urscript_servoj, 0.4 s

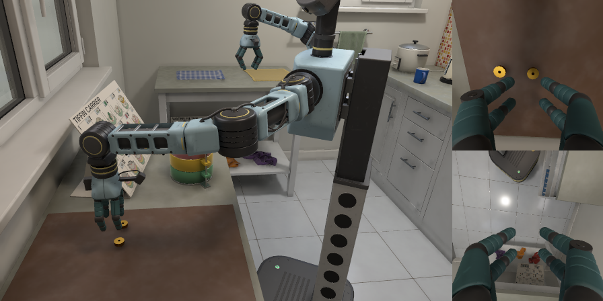R joints 128 70 -103 111 110 -106 4, 401 -309 290, 0 0 -100, 79 62 0, 34, tips 19 -25 131, 19 25 131, -19 25 131, -19 -25 131. L joints 77 82 -83 68 -89 84 108, 422 603 84, 0 -1 -100, -54 84 -1, 37, tips 18 27 131, 19 -27 131, -19 -26 131, -19 26 131. Torso joints 711. Base. Camera -115 1161 636, 34 -83 -44, -92 -39 2
servoj([2.2313, 1.2300, -1.8020, 1.9437, 1.9217, -1.8550, 0.0753]) # right
rq_move(178) # right
set_thumb([0.019, -0.025, 0.131]) # right
set_index([0.019, 0.025, 0.131]) # right
set_middle([-0.019, 0.025, 0.131]) # right
set_ring([-0.019, -0.025, 0.131]) # right
servoj([1.3503, 1.4363, -1.4573, 1.1924, -1.5464, 1.4633, 1.8935]) # left
rq_move(171) # left
set_thumb([0.018, 0.027, 0.131]) # left
set_index([0.019, -0.027, 0.131]) # left
set_middle([-0.019, -0.026, 0.131]) # left
set_ring([-0.019, 0.026, 0.131]) # left
set_torso([0.711])
set_base([0.000, 0.000, 0.0000])

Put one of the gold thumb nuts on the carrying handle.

rq_move(179) # right
set_middle([-0.019, 0.024, 0.131]) # right
servoj([1.3616, 1.3993, -1.5642, 1.1029, -1.5073, 1.3742, 1.8638]) # left
rq_move(170) # left
set_index([0.019, -0.027, 0.130]) # left
set_base([0.000, 0.000, -0.0004])
